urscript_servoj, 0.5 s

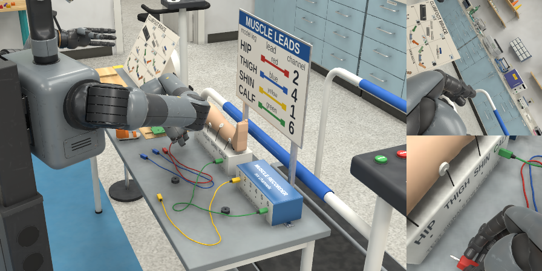R joints 69 15 -70 70 -135 89 -2, 567 89 46, 49 38 -78, -8 -88 -48, 7, tips 17 36 123, 25 59 124, 6 59 124, -14 43 56. L joints -14 24 47 132 -98 63 -111, 441 330 390, 60 -80 -2, -78 -59 21, 96, tips 17 13 122, 29 -106 123, 6 -107 125, -18 -107 121. Torso joints 655. Base. Camera -548 -1249 941, 60 66 -46, 74 -67 0
servoj([1.1971, 0.2534, -1.2291, 1.2266, -2.3489, 1.5612, -0.0289]) # right
rq_move(237) # right
set_thumb([0.017, 0.036, 0.123]) # right
set_index([0.025, 0.059, 0.124]) # right
set_middle([0.006, 0.059, 0.124]) # right
set_ring([-0.014, 0.043, 0.056]) # right
servoj([-0.2364, 0.4273, 0.8271, 2.3018, -1.7077, 1.1045, -1.9307]) # left
rq_move(0) # left
set_thumb([0.017, 0.013, 0.122]) # left
set_index([0.029, -0.106, 0.123]) # left
set_middle([0.006, -0.107, 0.125]) # left
set_ring([-0.018, -0.107, 0.121]) # left
set_torso([0.655])
set_base([0.000, 0.000, 0.0000])

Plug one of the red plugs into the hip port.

servoj([1.1747, 0.2477, -1.1838, 1.1833, -2.3065, 1.5513, 0.0006]) # right
rq_move(255) # right
set_thumb([0.021, 0.062, 0.112]) # right
set_index([0.024, 0.045, 0.119]) # right
set_middle([0.006, 0.047, 0.118]) # right
set_ring([-0.013, 0.043, 0.057]) # right
set_base([0.000, 0.000, -0.0002])
